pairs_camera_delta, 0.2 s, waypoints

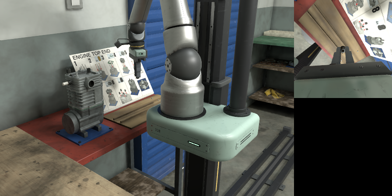R -44 -110 1340, 1 94 35, -33 -32 89, 12. Base. Camera 1273, -1 -94 -35

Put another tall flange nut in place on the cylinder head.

position x=-28 y=-13 z=-35 rotation rx=-0.2 ry=-9.1 rz=-3.0 grip=-12 | base forward=+0 left=+0 turn_left=+0.0
